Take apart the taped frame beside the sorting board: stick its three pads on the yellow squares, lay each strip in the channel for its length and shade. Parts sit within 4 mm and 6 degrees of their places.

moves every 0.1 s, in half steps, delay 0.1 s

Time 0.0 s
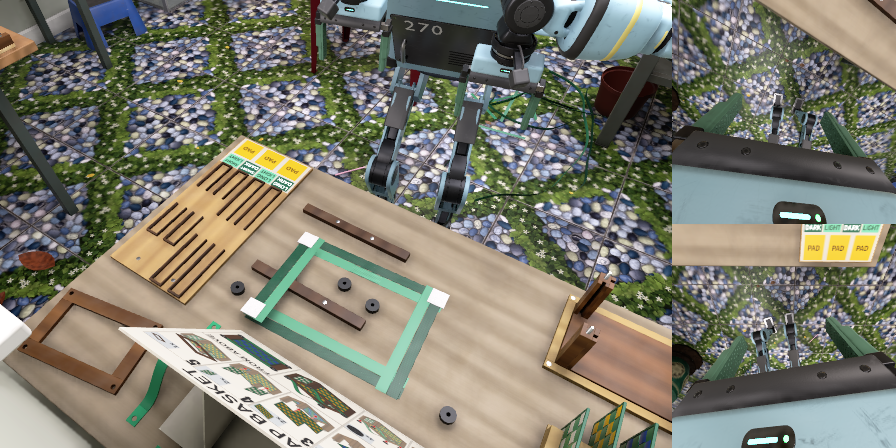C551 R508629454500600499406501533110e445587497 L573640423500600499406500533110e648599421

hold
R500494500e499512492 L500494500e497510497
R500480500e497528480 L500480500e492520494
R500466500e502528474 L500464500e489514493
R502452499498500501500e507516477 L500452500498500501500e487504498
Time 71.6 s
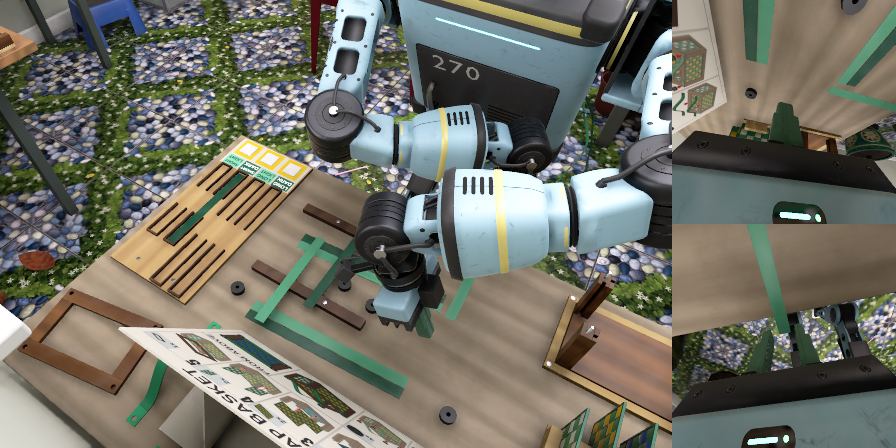C551 R576683390500600500415500552030e500628403 L535665328534592480548501588000e589593334

hold
hold
R500510500
R500522500
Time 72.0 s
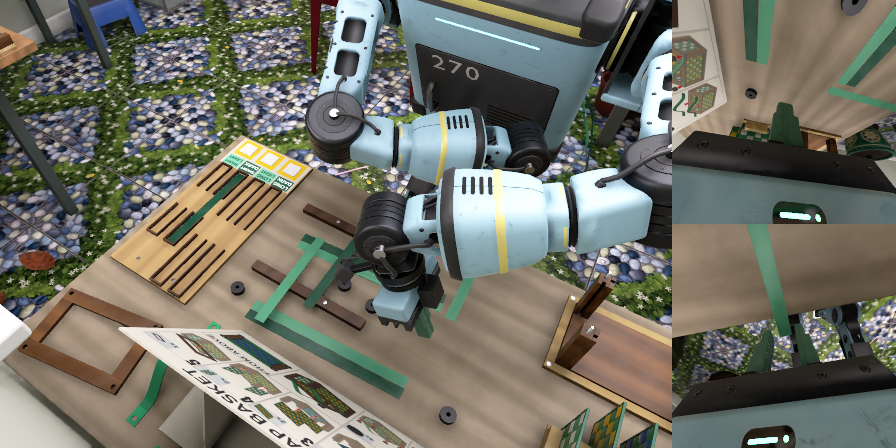C551 R576685390500600499415501552030e500629403 L535665328534592480548501588000e589593334

R500524500
R500520500
R500512500
hold
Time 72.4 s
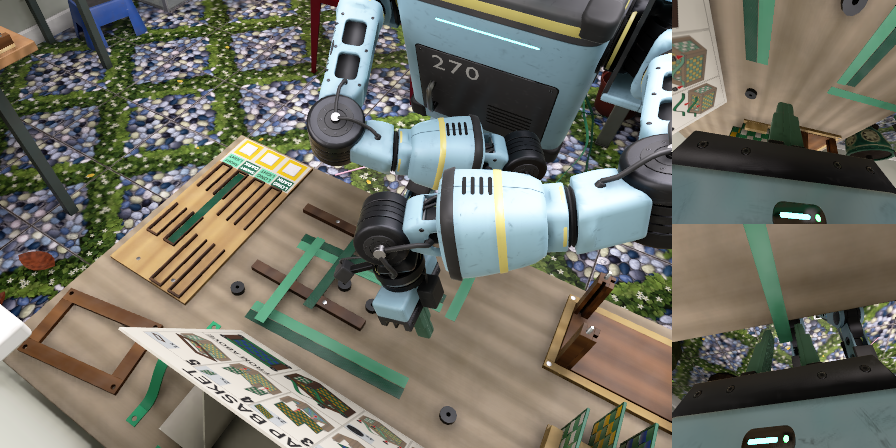C551 R576690390500600499415500552030e501631404 L535665328534592480548501588000e589593334

hold
R500500500500500500484
hold
hold
hold
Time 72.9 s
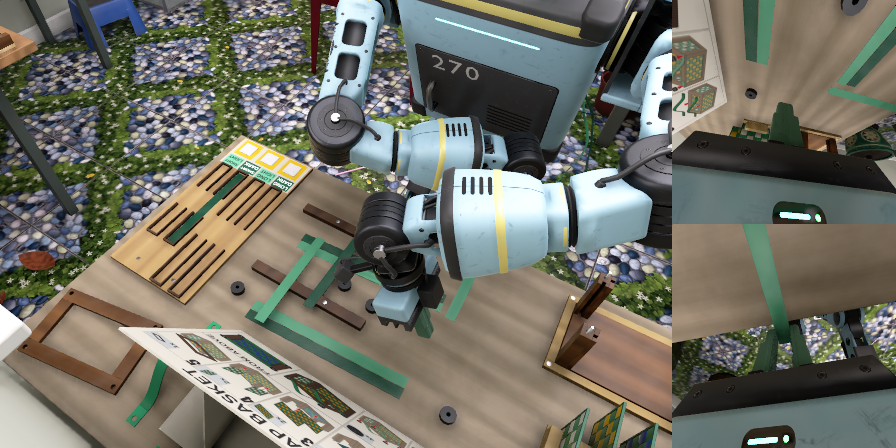C551 R576690390500600499415501552019e501631404 L535665328534592480548501588000e589593334

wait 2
R500474500e499482491
R497450499498500501500
R483436504
R463440509498500501500
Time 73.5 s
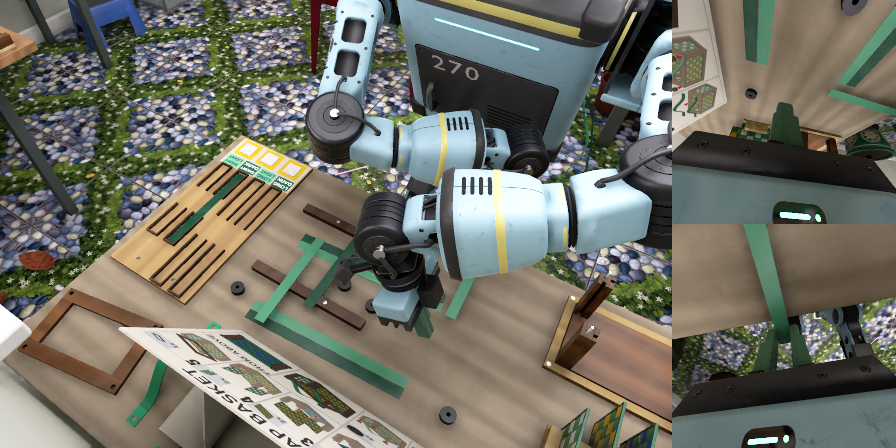C551 R576684390500600499415501552018e500628403 L535665328534592480548501588000e589593334

R428460518
R399484525
R385498529e391486549
R384502530e390482559
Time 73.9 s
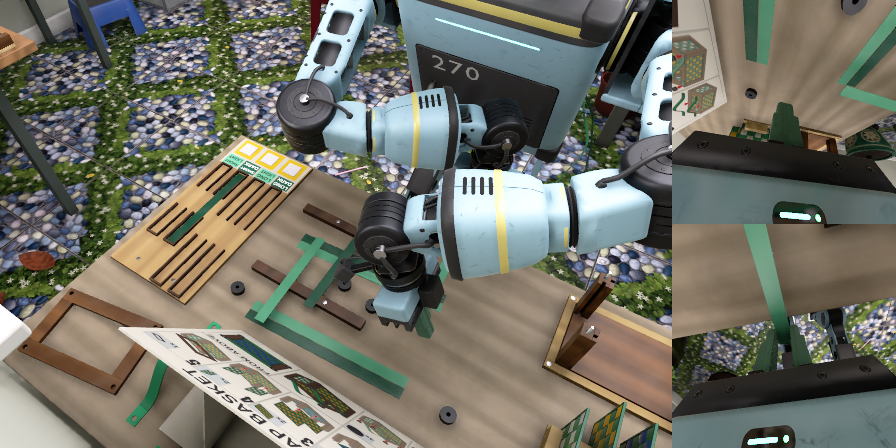C551 R562676393500600497415501552018e486624406 L535665328534592480548501588000e589593334

R384502530503502501500e395482570
R384500530e399482580
R385500529e406478590
R383500528e412474600
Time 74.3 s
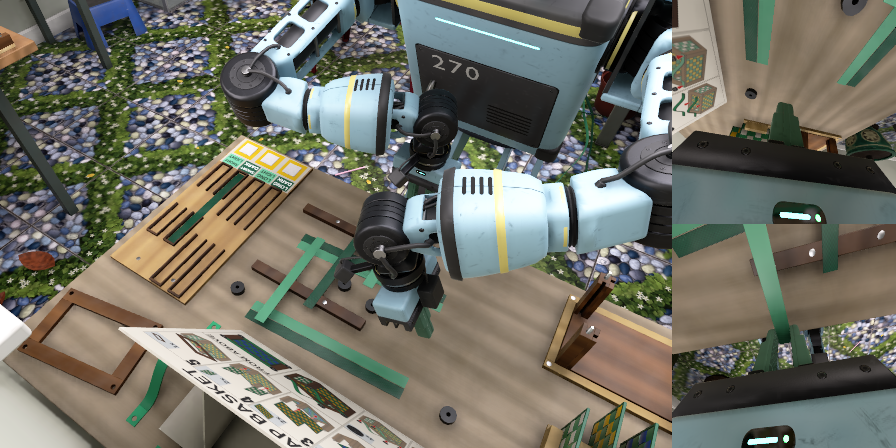C551 R537676400500600498415501553018e463620421 L535665328534592480548501588000e589593334

R384500527e420472609
R385502529e431472614
R386500531e443470618
R386500533501502502500e452468621
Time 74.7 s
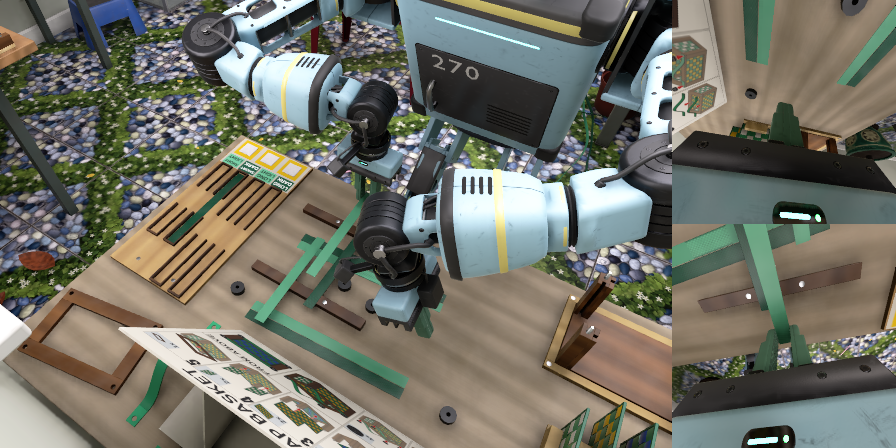C551 R512676406500600498415501553018e445614445 L535665328534592480548501588000e589593334

R387500535
R387502539
R390500543502502499500
R390500547
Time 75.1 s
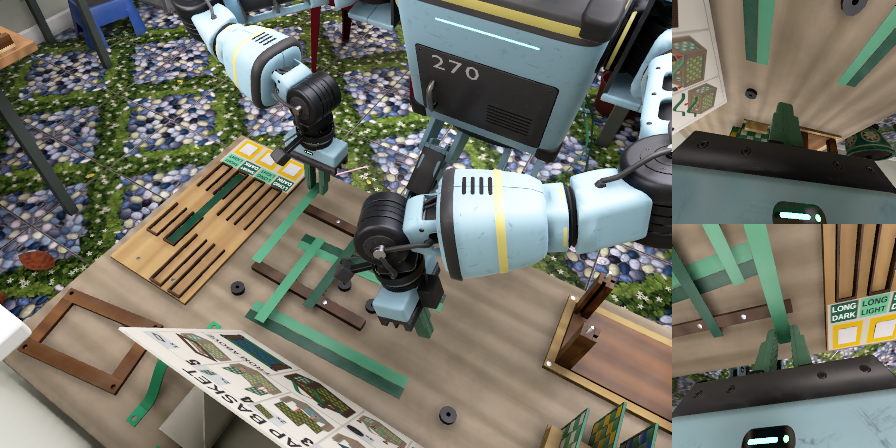C551 R487676414499600499416500554018e437608472 L535665328534592480548501588000e589593334

R391500549
R393500552
R394500554
R394500554
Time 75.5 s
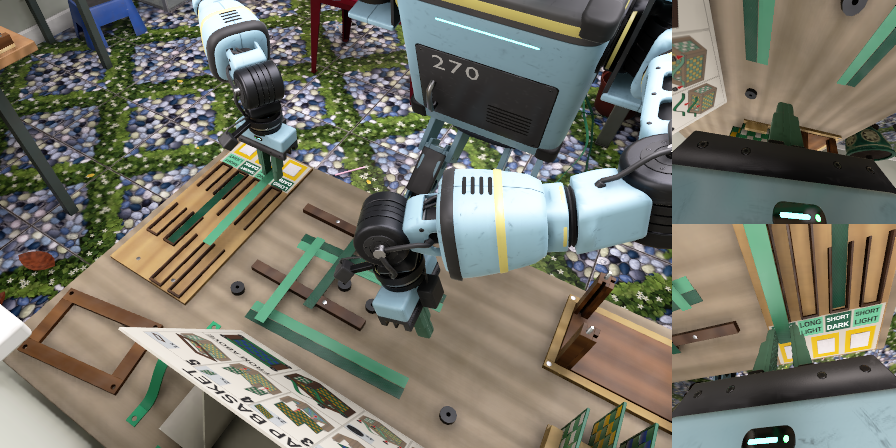C551 R464676425500600499416500554018e439603496 L535665328534592480548501588000e589593334

R396502553
R400506548501502502500
R429520534
R463530519
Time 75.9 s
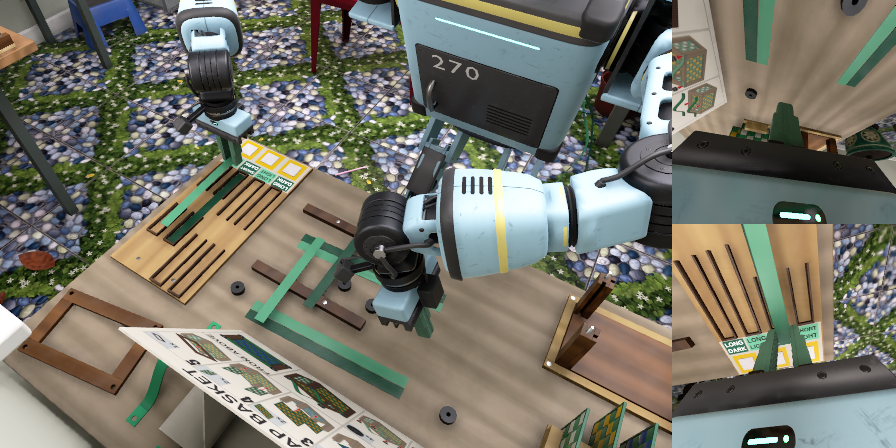C551 R442676436500600500416500555018e443600510 L535665328534592480548501588000e589593334

R487524509
hold
hold
hold
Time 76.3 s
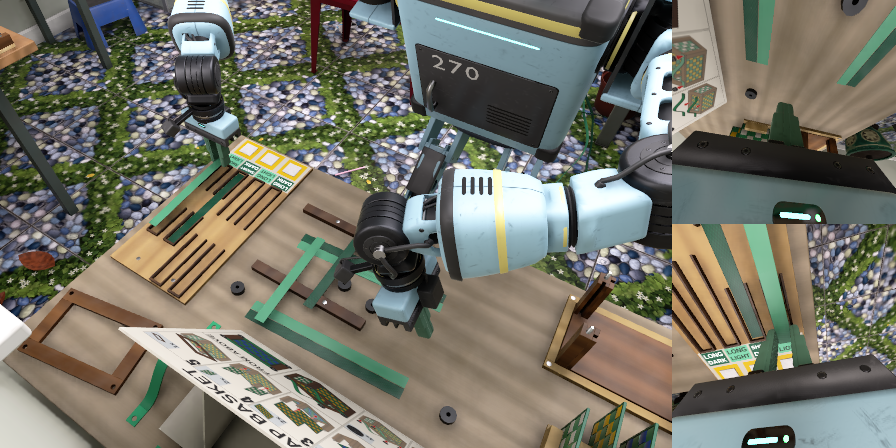C551 R437680439499600500416499555018e444600511 L535665328534592480548501588000e589593334

hold
R500506500503500498500
R500514500505500497500
R500518500507500496500
R501516497507500496500
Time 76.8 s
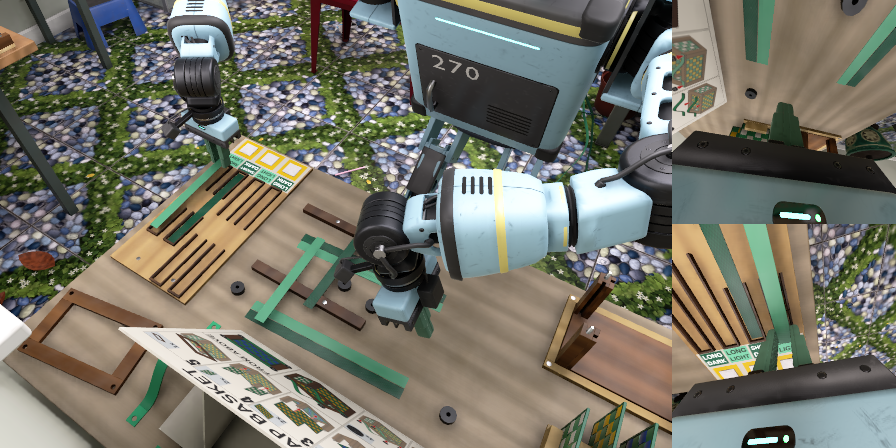C551 R437682439501600502416499555018e443601510 L535665328534592480548501588000e589593334

R498512494
R495510492502500499500e494498487
hold
R498502497500500500510
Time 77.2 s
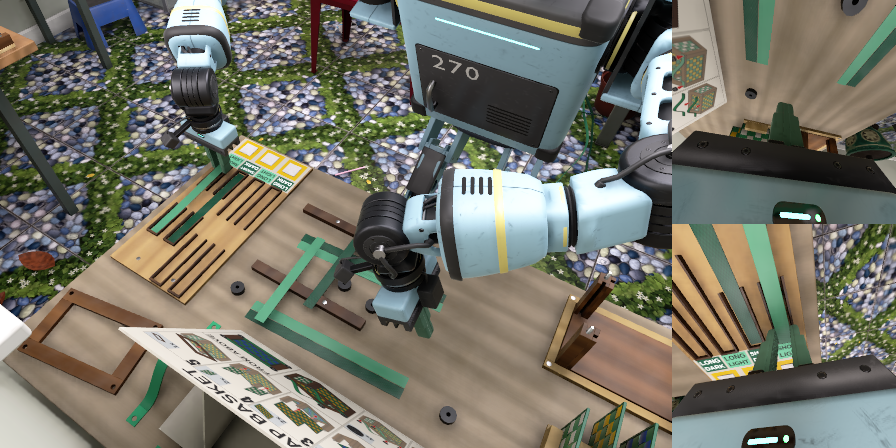C551 R436685438503600505416500555018e442602506 L535665328534592480548501588000e589593334

R500502500500500500509
hold
hold
hold
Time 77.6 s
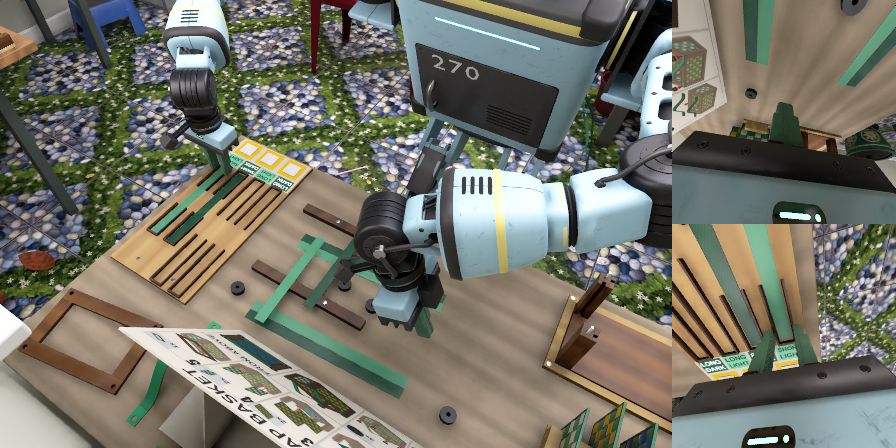C551 R436685438503600505416500555027e442601506 L535665328534592480548501588000e589593334

hold
R502478496
R510458489500500500505
R535462463
R564482437498500501500
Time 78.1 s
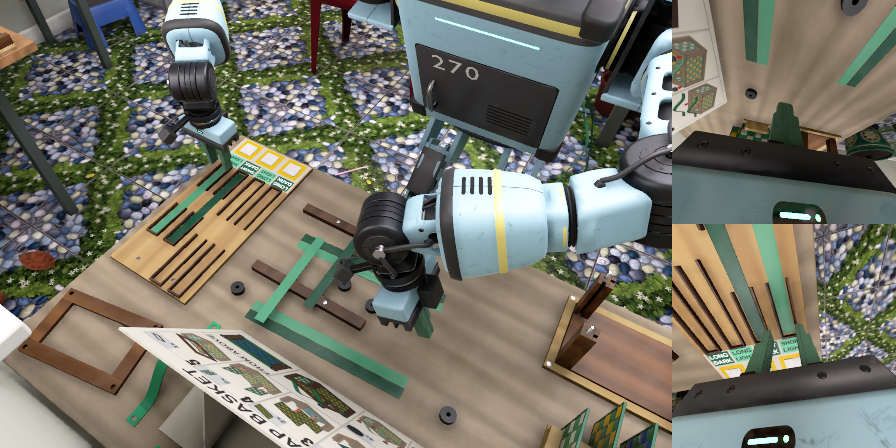C551 R438679436503600505416500555032e442601506 L535665328534592480548501588000e589593334

R580494422
R584498420498500501500e482514417
R584500420e485512407
R585500419497500499500e491512398
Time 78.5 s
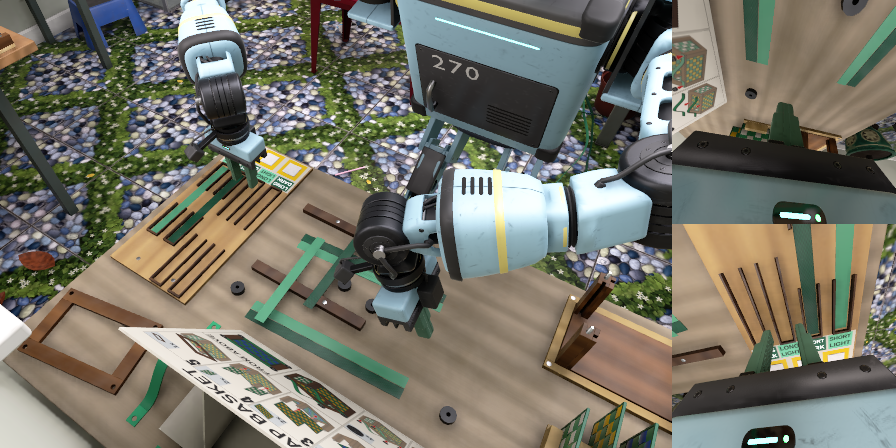C551 R455678419502600504416499555032e438603492 L535665328534592480548501588000e589593334

R585502419497500499500e498516397
R583500418498498501500e504514395
R583498418497498502500
R585500419
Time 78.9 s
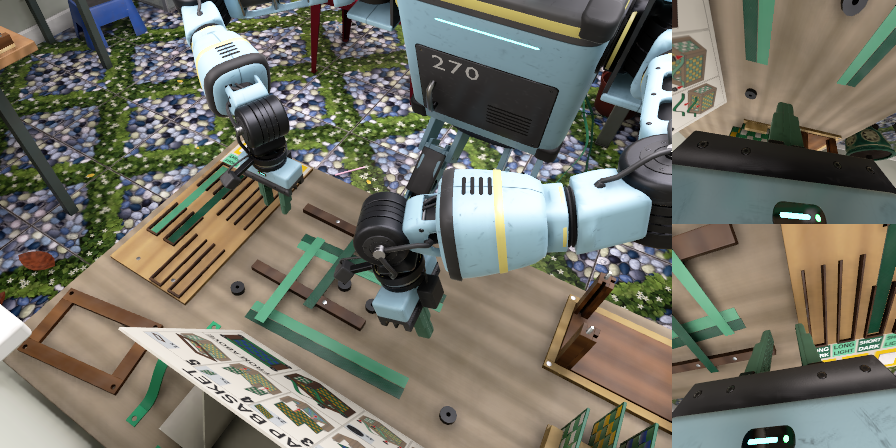C551 R473678401501600502416500554032e437606470 L535665328534592480548501588000e589593334

R587502420
R584500420498500501500e538510392
R582500421496500500500
R576504427
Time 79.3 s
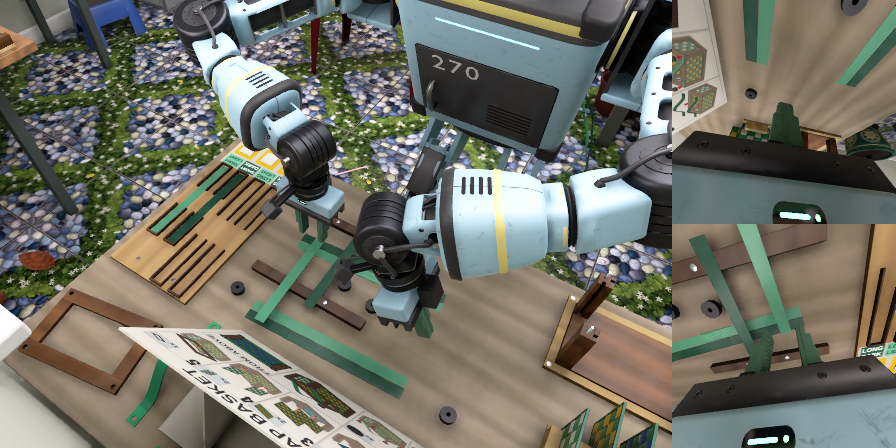C551 R491678384500600501416500554032e444610446 L535665328534592480548501588000e589593334

R556514447
R533524469498500501500
R511520488
hold
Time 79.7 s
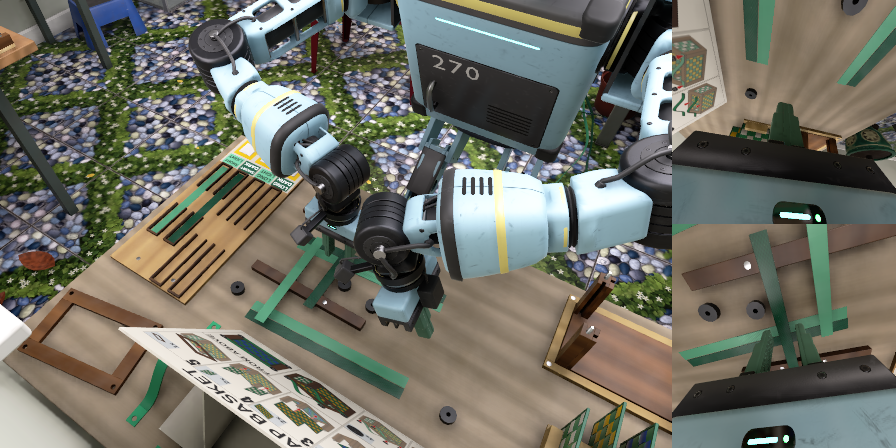C551 R502682374500600500416500554032e452613432 L535665328534592480548501588000e589593334

hold
hold
R498510501
R498520501
R498524501
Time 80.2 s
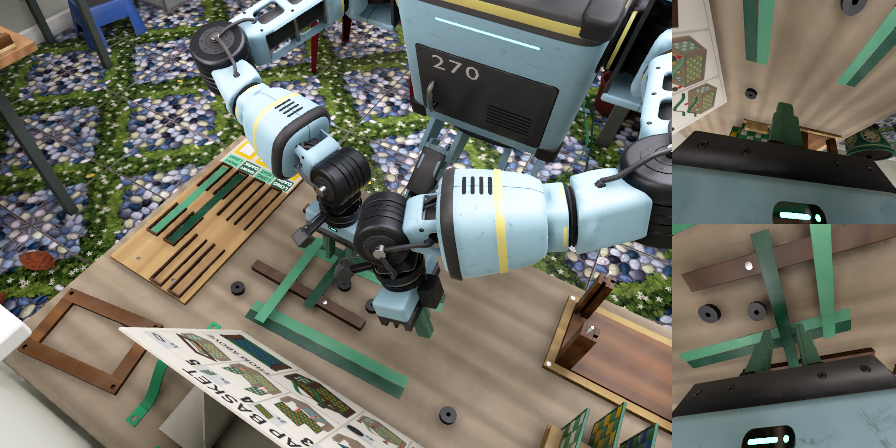C551 R501683374500600499416500554032e452614432 L535665328534592480548501588000e589593334

R500520500
hold
hold
R500500500500500500482
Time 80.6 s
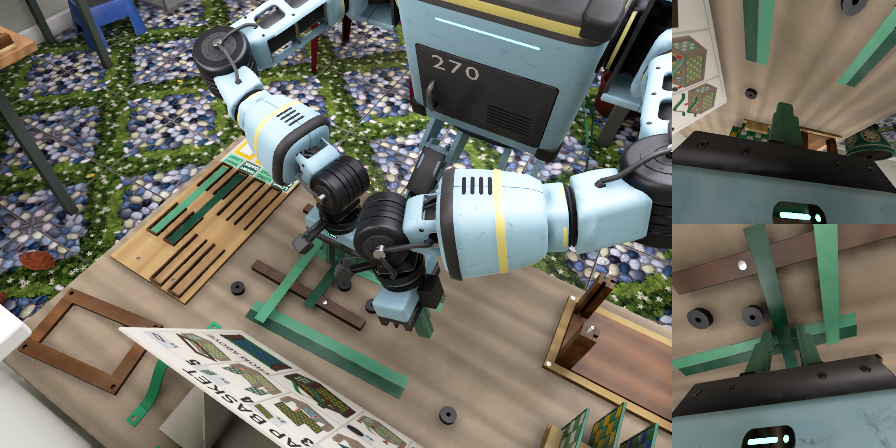C551 R501687374500600500416500554032e453616432 L535665328534592480548501588000e589593334

hold
hold
hold
hold
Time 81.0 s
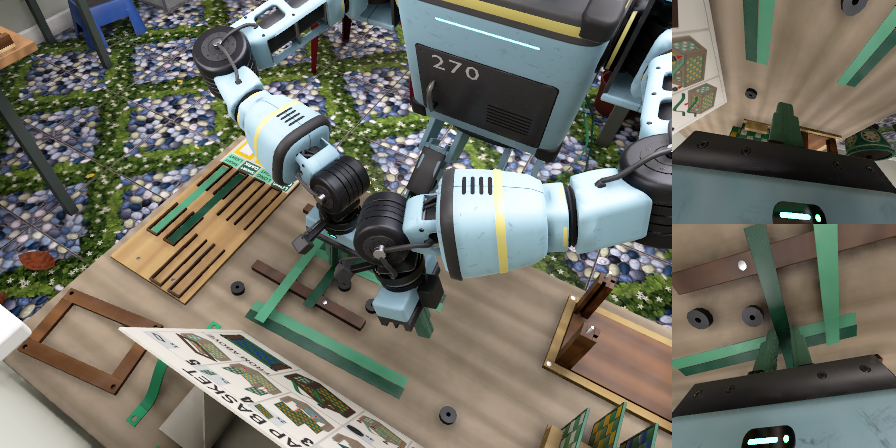C551 R501687374500600500416500554018e453616432 L535665328534592480548501588000e589593334

hold
R498474501
R490452507e485468507
R459452522
R428470539
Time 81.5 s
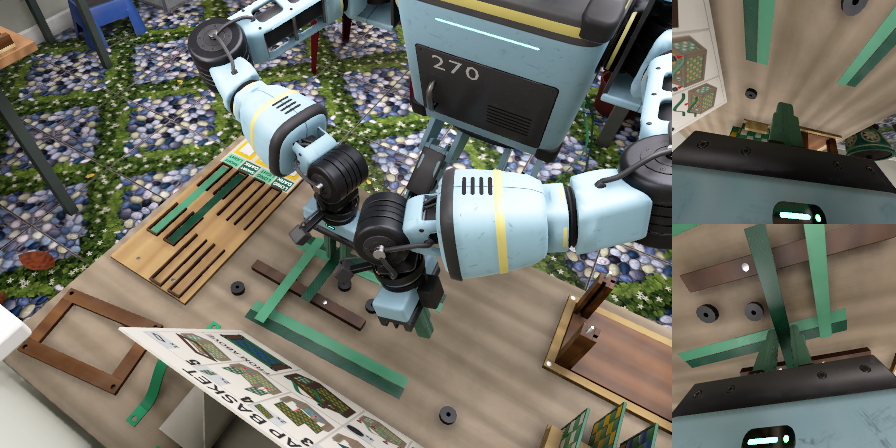C551 R500680375500600499416500554018e451613433 L535665328534592480548501588000e589593334

R406484549
R397496555
R395502556e464482592
R397502557e472480589
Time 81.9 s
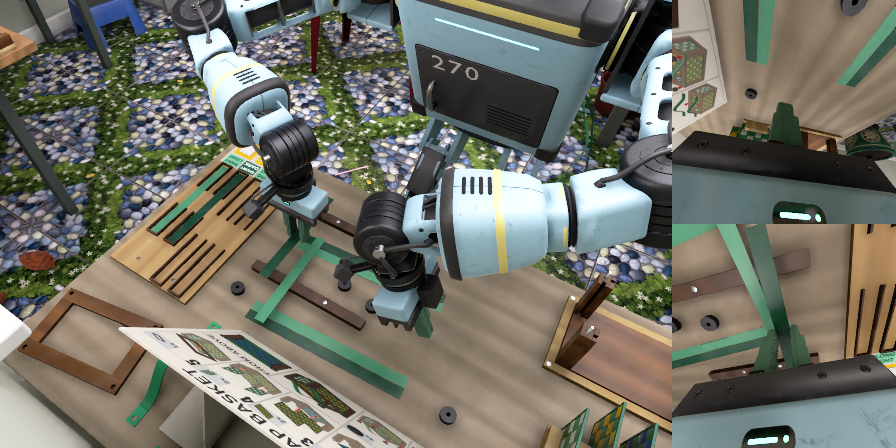C551 R479677386500600499416501554018e442609449 L535665328534592480548501588000e589593334

R395500556e478482591
R395500556e484486586
R395500556e490488580
R395500556e496490574
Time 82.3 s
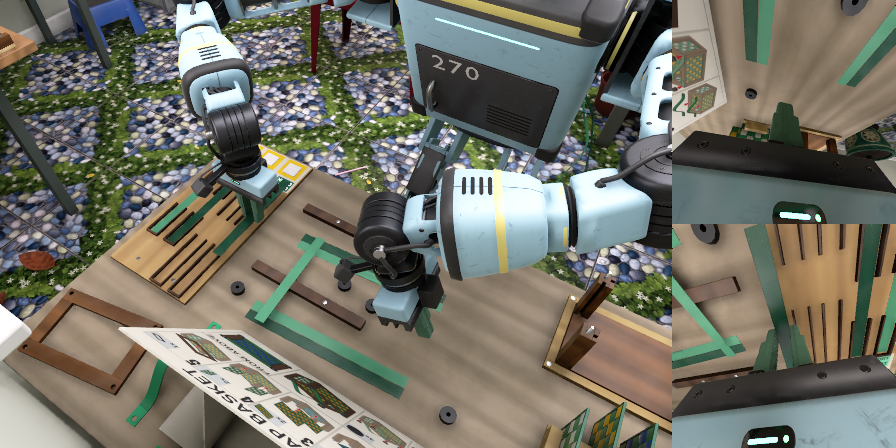C551 R457677398500600499416500554018e437606469 L535665328534592480548501588000e589593334

R397502555e499490565
R405506552e501494554
R433522536e502500532
R463532519
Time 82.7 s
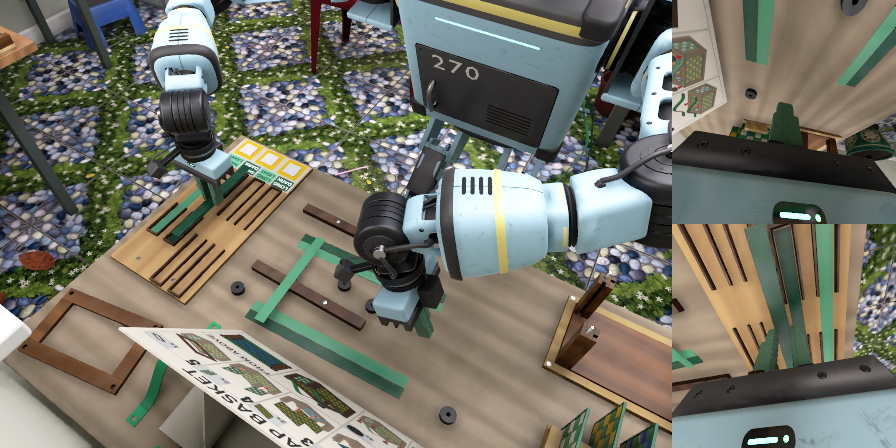C551 R436678410500600500416500554018e437604483 L535665328534592480548501588000e589593334

R485524507
R497508502
hold
hold
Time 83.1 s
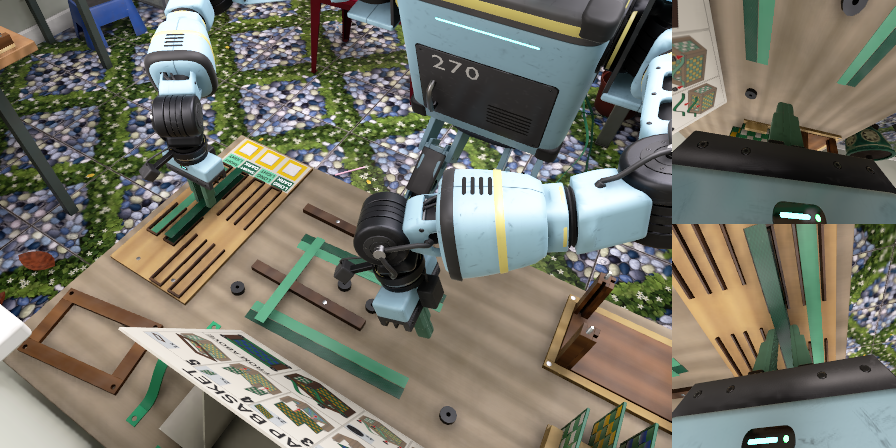C551 R433682411500600500416500554018e437605485 L535665328534592480548501588000e589593334

R500508500 L494506528
R500516500 L486512556
R500520500 L481520584501502502500
R500516500 L479524592
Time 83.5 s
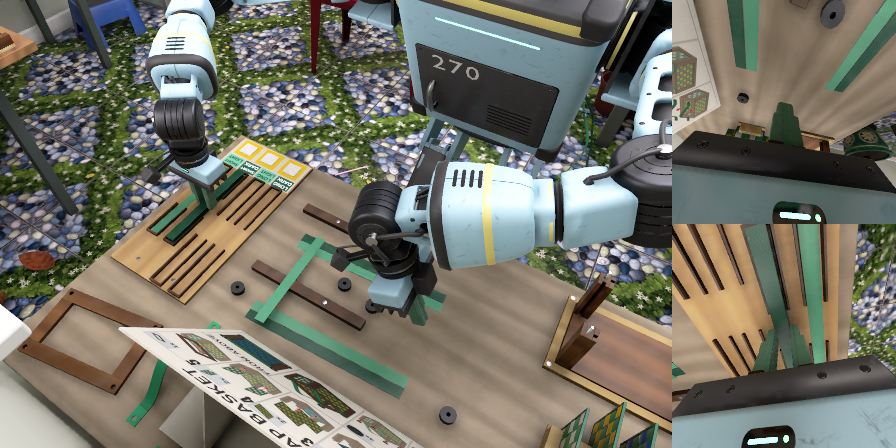C551 R433685411500600500416500554018e437605484 L533667336534592480548501588000e587594335

L486534571
R501502502500500500510 L493538538
R500502500500500500509 L497528514
hold
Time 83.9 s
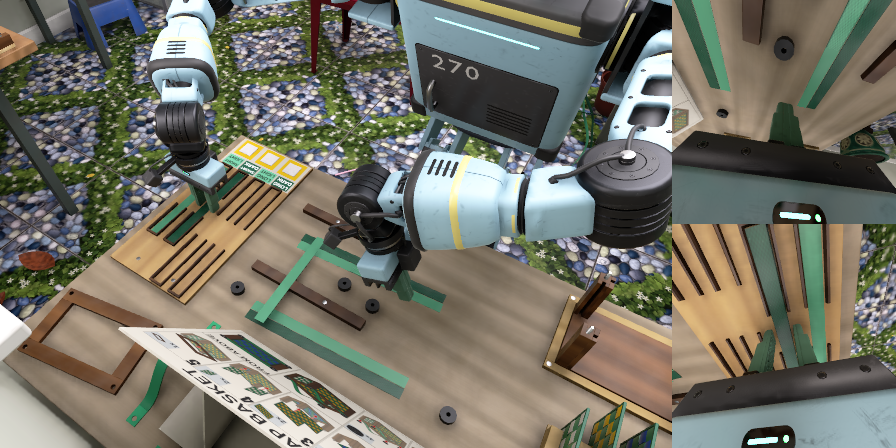C551 R433686411500600500416500554028e437606484 L530674348534592480549501587000e581599338

R500500500
hold
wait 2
R502476499
R507454493500500500505
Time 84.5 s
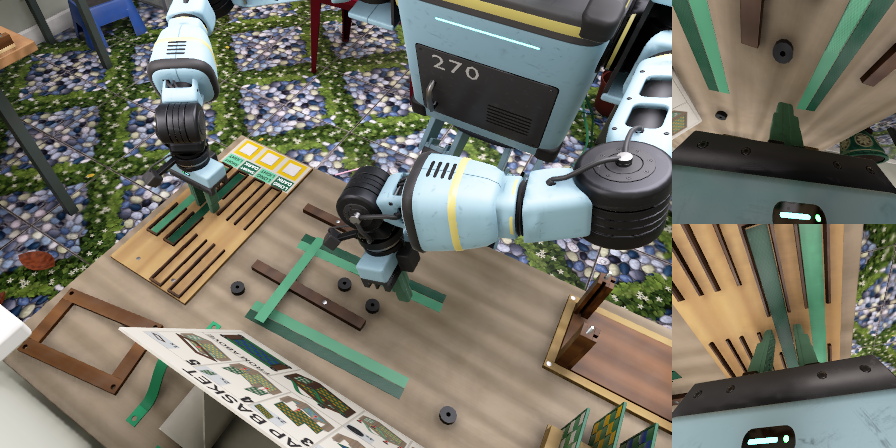C551 R433686411500600500416500554027e437606484 L530674348534592480549501587000e581599338

R533456469498498501500
R562474445497496502500
R581490431497496502500e499504439
R588496426495498503500e502504425
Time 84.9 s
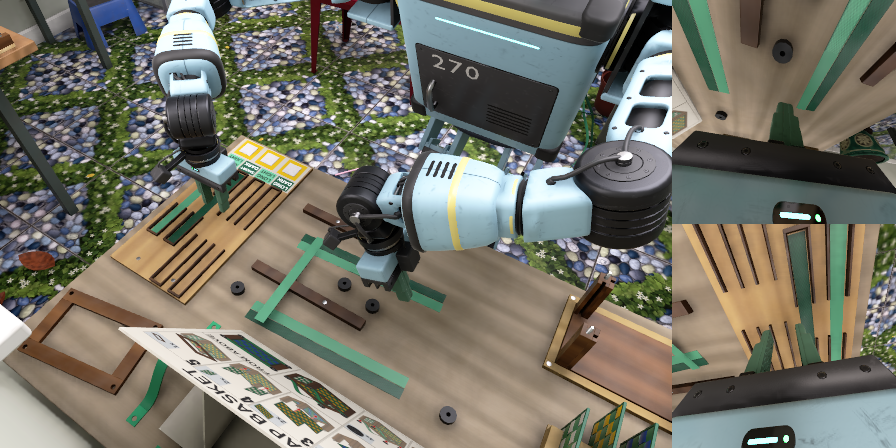C551 R442678404499600498415500553032e437605481 L530674348534592480549501587000e581599338

R589498424495496503500e506508420 Le497494502
R590500425494496502500e512512416 L501500502
R587500425494496502500e517512413
R588502426497496502500e523514411
